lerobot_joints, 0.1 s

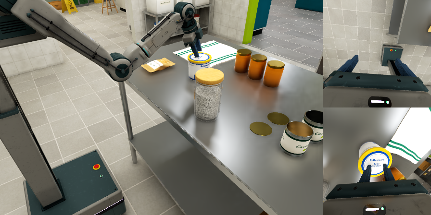R joints 39 4 81 2 -98 -123, 749 -287 1037, 37 -5 -93, 80 53 29, 34. L joints -17 144 122 131 -49 25, 455 379 1250, 0 0 -100, 0 -100 0, 110. Torso joints 879. Camera 65 -1079 1459, 41 70 -58, 84 -54 -5
{"right_j1.pos": 39.0, "right_j2.pos": 4.4, "right_j3.pos": 80.7, "right_j4.pos": 1.7, "right_j5.pos": -97.6, "right_j6.pos": -122.8, "right_grip.pos": 31, "left_j1.pos": -17.2, "left_j2.pos": 144.1, "left_j3.pos": 122.1, "left_j4.pos": 131.4, "left_j5.pos": -48.5, "left_j6.pos": 24.8, "left_grip.pos": 100, "t1.pos": 878.6}

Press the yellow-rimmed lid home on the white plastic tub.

{"right_j1.pos": 28.9, "right_j2.pos": 3.5, "right_j3.pos": 95.8, "right_j4.pos": -1.6, "right_j5.pos": -89.2, "right_j6.pos": -134.7, "right_grip.pos": 59, "left_j1.pos": -17.0, "left_j2.pos": 143.9, "left_j3.pos": 122.3, "left_j4.pos": 131.1, "left_j5.pos": -48.6, "left_j6.pos": 25.0, "left_grip.pos": 100, "t1.pos": 879.0}
